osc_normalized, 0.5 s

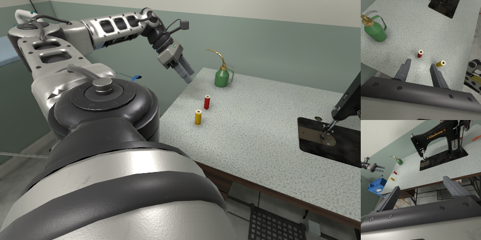R 391 -82 238, 46 80 -38, 79 -57 -24, 110. L 295 598 137, 56 -32 -77, -50 -86 0, 50. Camera 69 79 420, 26 71 -66, 94 -35 0

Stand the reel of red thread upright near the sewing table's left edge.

done
